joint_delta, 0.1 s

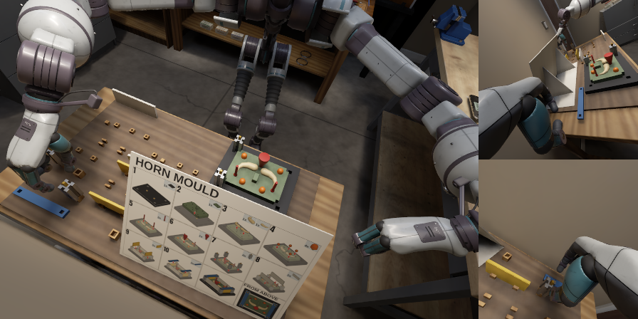R joints 130 60 -86 87 64 -66 45, 909 -453 936, 6 -1 -100, 97 -25 6, 23, tips 21 28 153, 23 88 155, 8 54 93. L joints 121 40 -66 54 114 -83 -61, 930 301 956, 3 -13 -99, -26 96 -13, 8, tips 24 -38 133, 26 -79 135, 9 -54 93. Torso joints 273. Base. Camera 1135 -41 1494, -57 1 -82, -16 98 13

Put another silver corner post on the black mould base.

R497501499501497503503499t500500500i500500500m500500500 Lt500501500i500500500m500500500 B500500500
